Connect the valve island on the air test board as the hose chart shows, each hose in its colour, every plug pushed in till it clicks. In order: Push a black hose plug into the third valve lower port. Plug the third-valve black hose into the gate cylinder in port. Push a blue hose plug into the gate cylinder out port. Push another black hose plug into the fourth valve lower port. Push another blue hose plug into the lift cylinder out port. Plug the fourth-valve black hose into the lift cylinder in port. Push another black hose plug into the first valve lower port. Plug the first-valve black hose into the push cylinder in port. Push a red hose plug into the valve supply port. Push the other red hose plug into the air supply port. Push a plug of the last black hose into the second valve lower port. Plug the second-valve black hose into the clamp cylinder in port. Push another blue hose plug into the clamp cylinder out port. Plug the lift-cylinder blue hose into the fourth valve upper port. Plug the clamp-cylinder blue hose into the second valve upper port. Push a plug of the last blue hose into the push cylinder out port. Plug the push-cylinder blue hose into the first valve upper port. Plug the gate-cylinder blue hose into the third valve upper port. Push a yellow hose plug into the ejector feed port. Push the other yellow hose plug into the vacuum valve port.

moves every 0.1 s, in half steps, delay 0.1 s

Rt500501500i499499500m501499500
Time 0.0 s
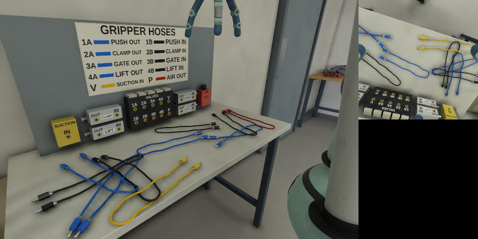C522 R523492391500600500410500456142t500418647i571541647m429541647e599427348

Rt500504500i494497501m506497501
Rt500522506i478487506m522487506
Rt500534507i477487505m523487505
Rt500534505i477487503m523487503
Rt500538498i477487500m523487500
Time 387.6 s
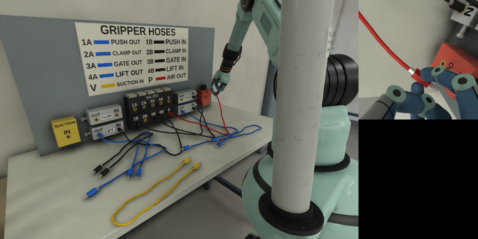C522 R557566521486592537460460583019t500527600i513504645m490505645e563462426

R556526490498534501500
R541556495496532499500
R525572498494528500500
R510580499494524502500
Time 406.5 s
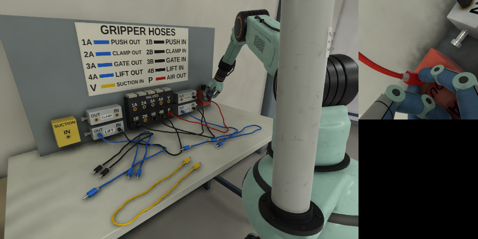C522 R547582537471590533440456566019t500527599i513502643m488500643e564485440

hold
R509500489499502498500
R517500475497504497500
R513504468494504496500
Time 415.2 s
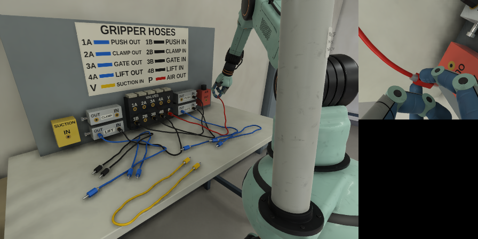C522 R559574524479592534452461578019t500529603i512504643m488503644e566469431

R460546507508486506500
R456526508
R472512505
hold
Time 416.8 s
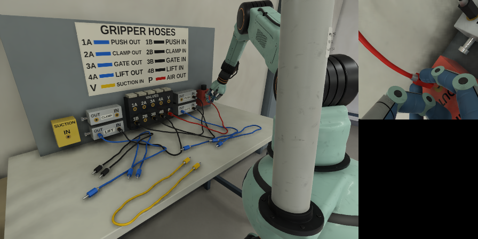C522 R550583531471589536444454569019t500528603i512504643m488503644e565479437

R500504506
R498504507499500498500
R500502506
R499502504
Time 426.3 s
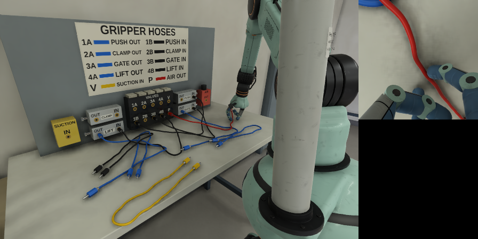C522 R579598494495598519476480595034t500529603i520511646m480512647e571468431

R482440521
R485432532
R492438532
R494452525
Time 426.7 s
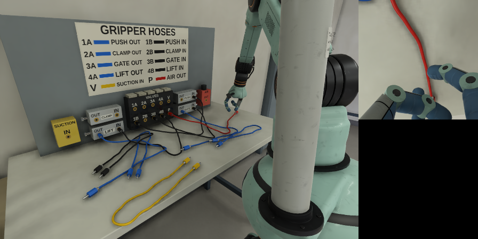C522 R576584499495598520476480595034t500529603i520511646m480512647e569462427

R496474514
R497492505
hold
hold
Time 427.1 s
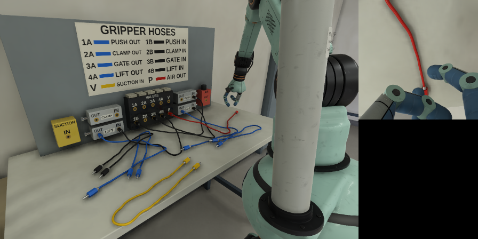C522 R575579502495598519476480595034t500529603i520511646m480512647e569461425

R509476516504510499500
R518454534507522496500
R521462544510540492500
R522480548512554492500
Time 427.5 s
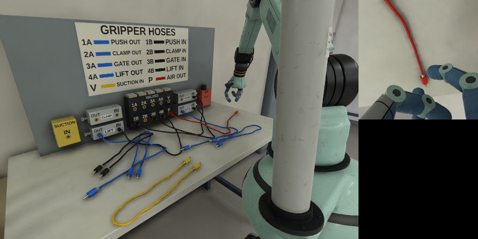C522 R578573507500597523487477596034t500529603i520511646m480512647e569460424

R522494549516560493500
R524502547520562496500
R523512545522562497500
R521522546523558499500
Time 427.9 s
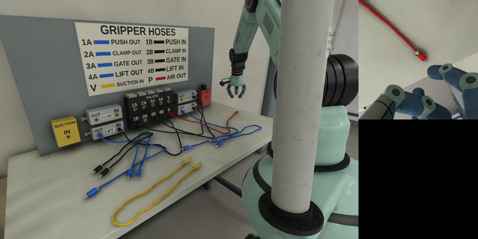C522 R584572518516594531529466589034t500529603i520511646m480512647e567463427

R517542541519544500500
R516554530513526500500
R509538516506512500500
hold
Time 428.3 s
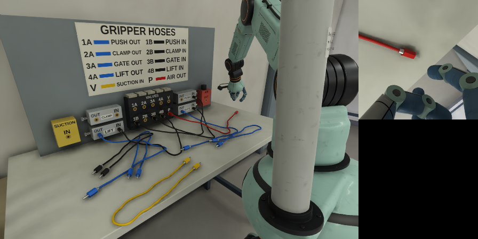C522 R588581525525590535552457574034t500529603i520511646m480512647e566472433

hold
R500500500
R500506500
R499530496
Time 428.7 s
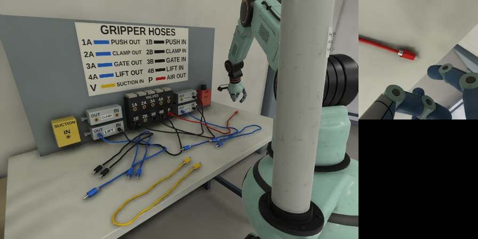C522 R588582526526590536553456573034t500529603i520511646m480512647e567473434

R498554492
R498564492498500501500
R498562494
R499550496
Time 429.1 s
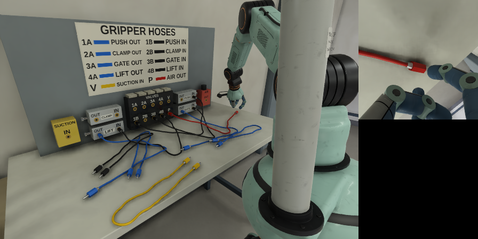C522 R587593524525590535553457573034t500529603i520511646m480512647e566478437

R499534498
R500518500
hold
hold
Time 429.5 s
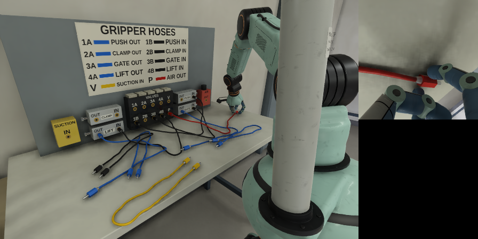C522 R587600524525590535553457573034t500529603i520511646m480512647e566483439

hold
Ri492496500m508495500
Ri487493494m513492494
Ri487493493m513492493
Ri487493493m513492493
Ri486495492m514495492
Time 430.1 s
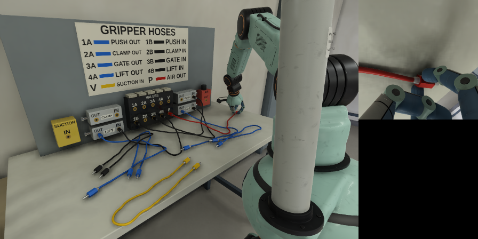C522 R587599524525590535553457573022t500529603i513506644m487506644e566483439

Ri485497492m515497492
Ri485499492m515499492
hold
Rt500499497
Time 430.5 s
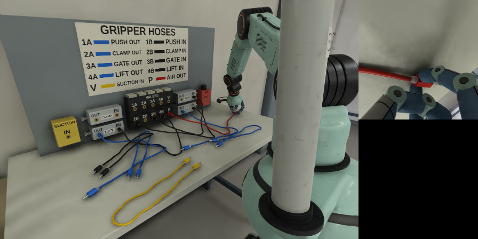C522 R587599524525590535553457573020t500529603i512504643m488504643e566483439

Ri486499493
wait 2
R500494500t500500501
R499486503
R495476504t500500502
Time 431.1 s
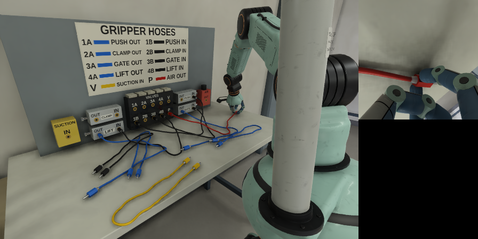C522 R587599524525590535553457573020t500528600i512504643m488504643e566483439

R491470505
R493478504
hold
hold
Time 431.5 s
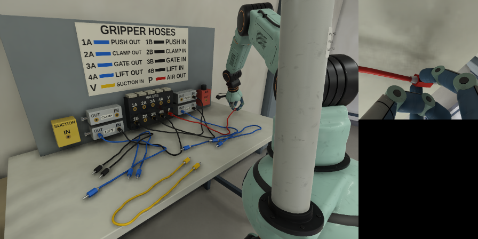C522 R586594525525590535553457573020t500528602i512504643m488504643e566480438

hold
Rt500500498i483494490m517494490
Rt500500499i482493489m518493489
Ri483494489
Rt500500501i483497490m518497490
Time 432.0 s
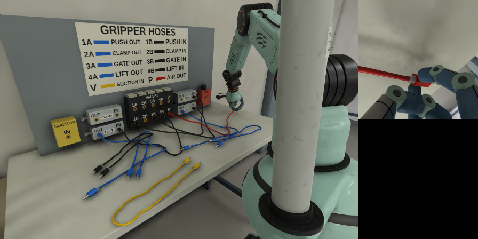C522 R586594525525590535553457573019t500528601i512500642m488501643e566480438

Ri483499490
Rt500500501
hold
hold
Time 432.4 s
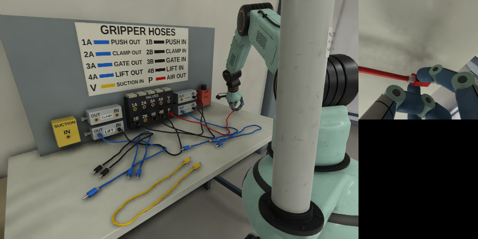C522 R586594525525590535553457573019t500528602i512500642m488500642e566480438

hold
hold
R488486502502480499500
R478472503502458499500
R473470500500452500500
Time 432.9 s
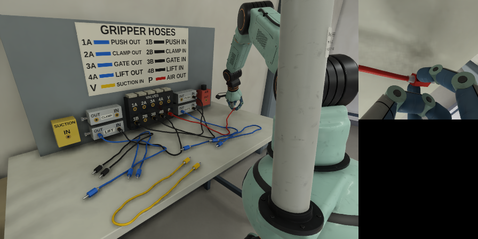C522 R584592525522590538545456578019t500528602i512500642m488500642e566479437

R469474502501452502500
R469480502501456502500
R470484497500458500500
R470486497500460500500
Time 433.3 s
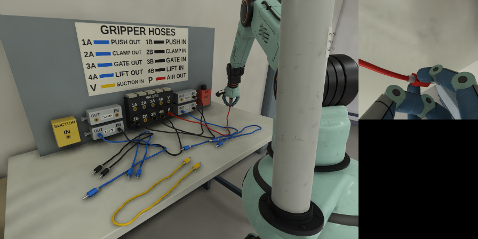C522 R577587526508590544516456588019t500528602i512500642m488500642e567473434

R467490496501460502500
R465492497501458502500
R463492497503456501500
R459492497503450501500
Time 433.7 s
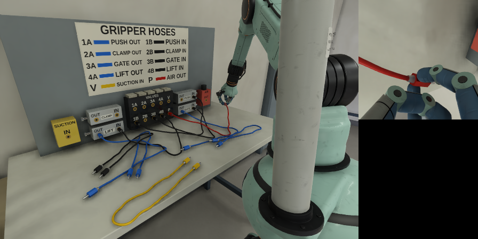C522 R570584525494589545488455589019t500528602i512500642m488500642e567471433

R453496497501444502500
R440500503500446500500
R432502505500454500500
R439504505500464500500
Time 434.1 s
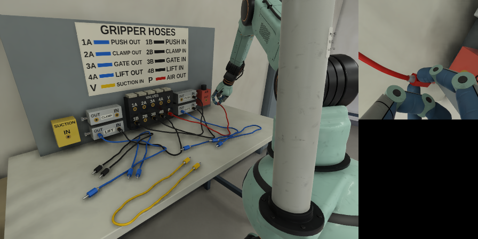C522 R558584525478589540456455577019t500528602i512500642m488500642e567472433

R453506505501474502500
R476504504501486502500
hold
R500500500
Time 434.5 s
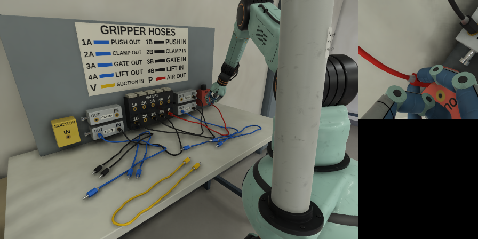C522 R549585526471589535444454569019t500528602i512501642m488500642e564476435

hold
hold
hold
hold
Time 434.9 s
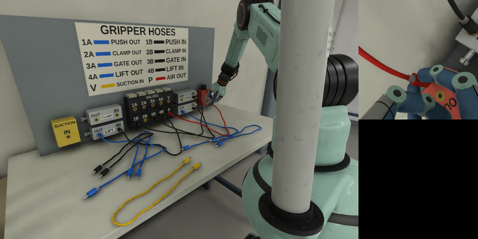C522 R549585526471589536444454569019t500528602i512501642m488500642e564476435

hold
hold
hold
hold
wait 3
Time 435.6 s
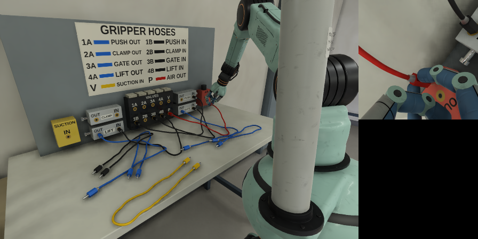C522 R549585526471589536444454569019t500528602i512501642m488500642e564476435

R499490511
R501482523
R502486527
R499492523
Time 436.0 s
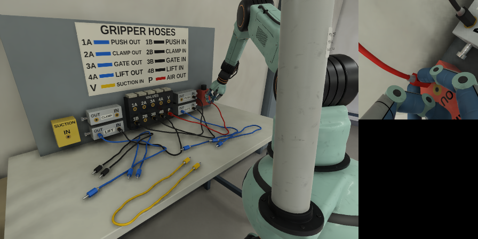C522 R549582529471589536444454569019t500528602i512501642m488500642e564477436

R501496515
R499498504
hold
hold
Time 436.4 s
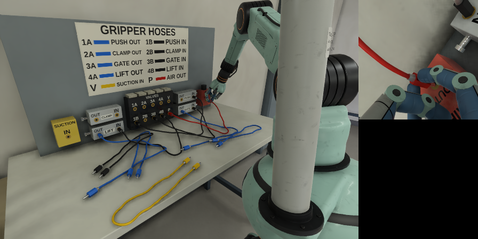C522 R549582532471589535444454569018t500528602i512501642m488500642e565479437

hold
hold
R498502501
R497506503499498498500
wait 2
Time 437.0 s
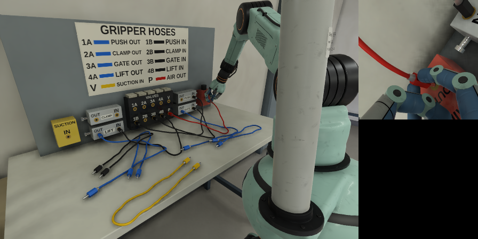C522 R549582532471589535443455569018t500528602i512501642m488500642e564479437

hold
hold
hold
hold
R500502500501502502500
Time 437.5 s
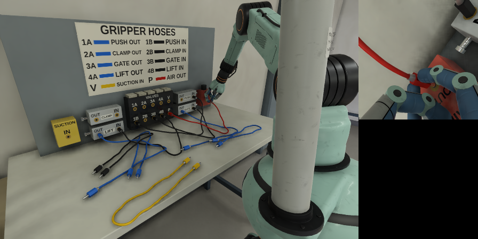C522 R549582532471589535443455569018t500528602i512501642m488500642e564480437

R499504503
R499504504
R499502504
R499502504
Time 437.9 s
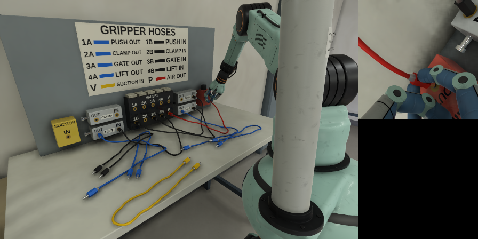C522 R549583533471589536444454569018t500528602i512501642m488500642e564480438

R499502504
R499504504
R499502504
R499502504
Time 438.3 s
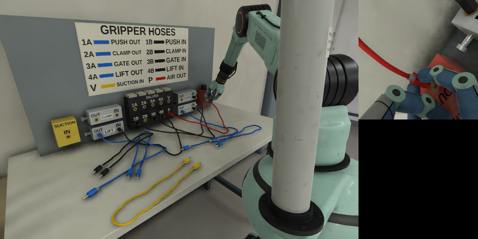C522 R549584534471589536444454569018t500528602i512501642m488500642e564481438

R499502504
R500500500
hold
hold
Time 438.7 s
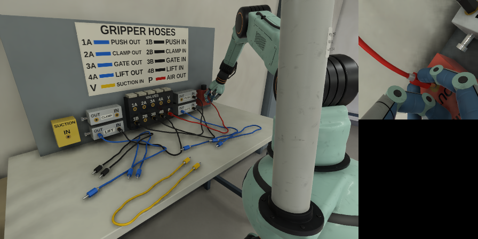C522 R549584534471589536444454569018t500528602i512501642m488499642e564482438

hold
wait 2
R499498503500496500500
R499494504500494500500
R502492506500492500500
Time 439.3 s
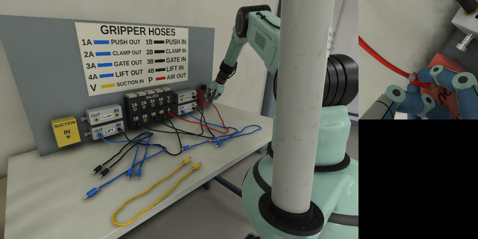C522 R548583534471589535443454568018t500528602i512501642m488499642e565482438

R502490506500492500500
R501494504500494500500
hold
hold
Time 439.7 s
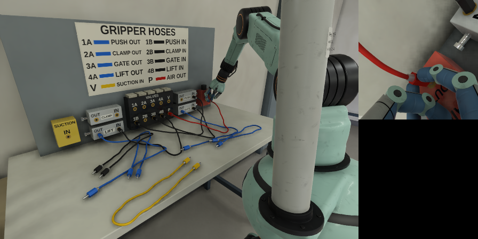C522 R549582535469589533440454566019t500528602i512500642m488498642e565483439

hold
R500500500503498503500
R501498502506498506500
R497498505
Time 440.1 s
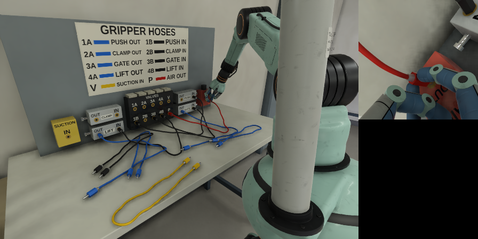C522 R549582535467588534440453564019t500528602i512500642m488498642e566483439

R494498508
R491498511
R489496512
R489496512t500500498i482502491m516503492
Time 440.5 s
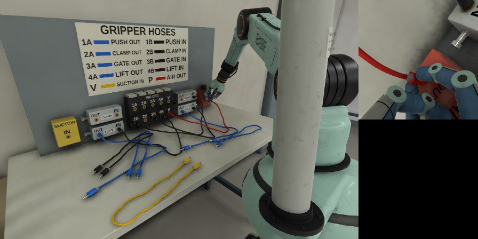C522 R548582536466587535440451564019t500528602i513497641m489496641e566484439

R489498512i482503492m516504493
R492498509
Ri482504492
R499498503
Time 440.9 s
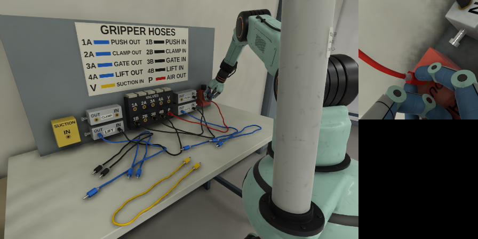C522 R547582538466587535440451564020t500528600i513496640m489495640e565485440

R501498497
hold
R500498500
hold
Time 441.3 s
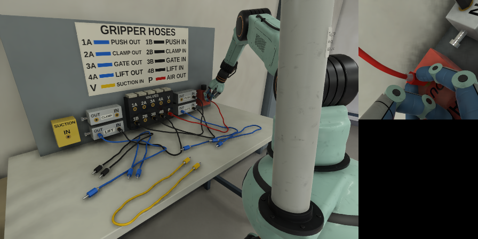C522 R547582537466587535440451564019t500528600i513499641m489496641e566484439

hold
Ri502503498m497504500
Ri508505499m492505499
Ri508506499m492506499
Ri509507500m491507500
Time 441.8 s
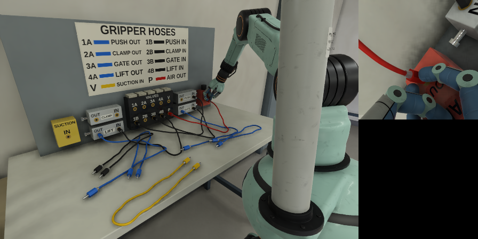C522 R547581537466587536440451563024t500528600i517502640m485500640e566484439

Rt500500501i505507504m493509504
Ri499505504m498507505
Rt500500502i496503504m502505504
Ri498502503m505504503
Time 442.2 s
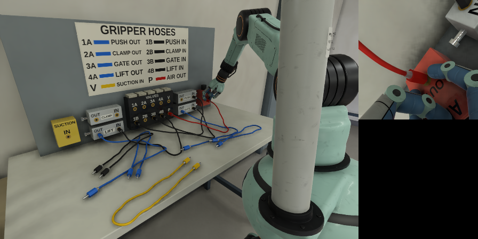C522 R547581537466587536440451563034t500528601i522510643m478508644e566484439

Rm507506502
Rm507507503
Rm504509503
Rm499509502
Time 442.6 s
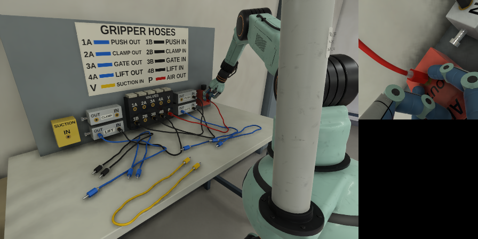C522 R548581537466587536441451564031t500528602i521511646m484510647e566484439

R498502501m495508500
R505502490499502498500m492507499
R513504481497508497500m491504498
R517506475497510497500m492499498
R517506475497508497500i499500501m499496500
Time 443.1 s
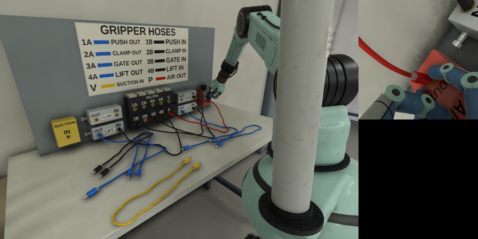C522 R549582535468588536442452566036t500528602i521511646m479516646e566482438

R510504484497504497500m503496501
Rm505497501
hold
hold
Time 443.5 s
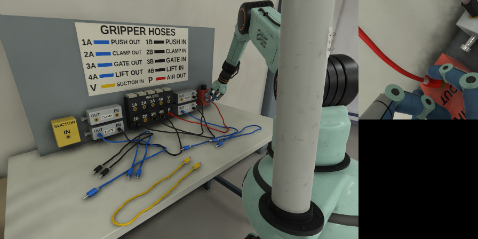C522 R551583532471589536444454569035t500528602i520511647m478512646e566479437

Ri492496500m509495500
Ri491495501m509496501
Ri491495500m509495500
Ri490494498m510495498
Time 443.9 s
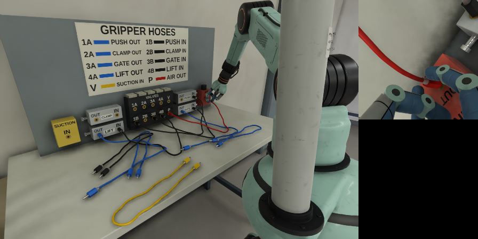C522 R551583531471589536444454569026t500528602i515509647m485508647e566479437

hold
Ri488494496m507496498
Ri486493494m511494496
Ri484493492m515493493
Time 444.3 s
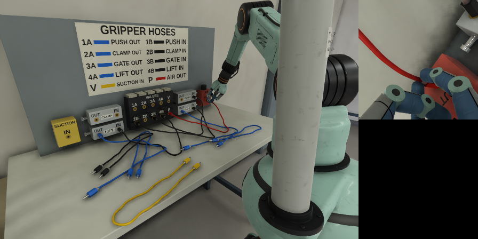C522 R551583532471589536444454569018t500528602i510505648m490505647e566479437

Ri481493489m517493491
Rm520494489
Ri480496488m520495488
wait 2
R499500503
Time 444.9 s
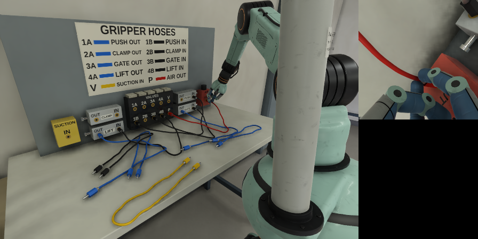C522 R551583532471589536444454569016t500528602i509503648m491503647e566479437

R496498506
R493496511
R492494513
R490494514
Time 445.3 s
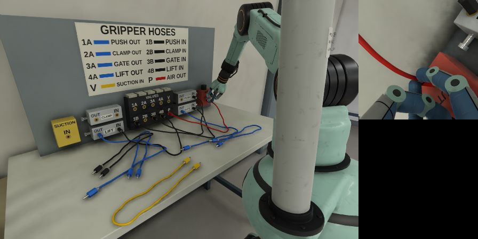C522 R550582533471589535444454569015t500528602i510499646m491499646e565480437

R489494516i492508499m506508499
R487496519i490512498m508513499
R487498519i490512499m508513500
R487500519t500500498
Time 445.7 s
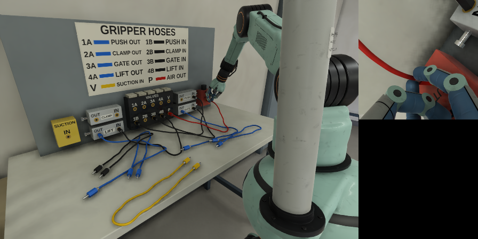C522 R549581534471589535443455569016t500528602i510495644m491496644e565482438

R485504518m507514502
R484502516m506514503
R485500511
R485496513
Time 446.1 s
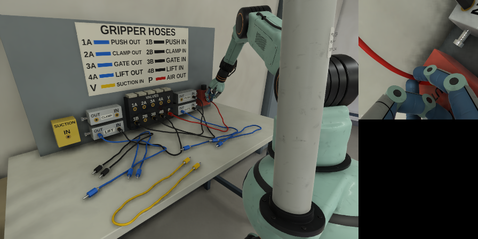C522 R549581535471589535444455569017t500528600i510495645m491496645e564482439

R487496513
hold
hold
R499500503
R506504494
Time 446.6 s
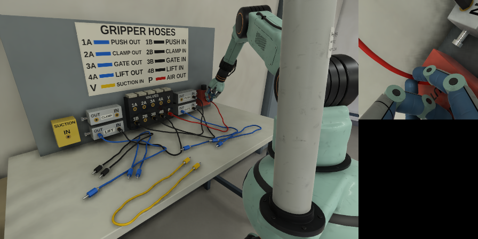C522 R548581535471589535444455569017t500528600i509495645m490495646e564482438

R511506488m506509498
R513508487i491508498m509511496
R508506493i491506497m510509495
Ri491505497m515504493
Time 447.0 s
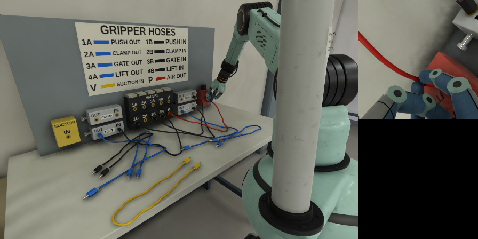C522 R550582533471589536444454569018t500528600i508507647m489507648e565479437

Rt500500501i490505497m517499492
Ri489505496m515498492
Rt500500501i507504500m500508497
Rt500500501i508505499m495510498
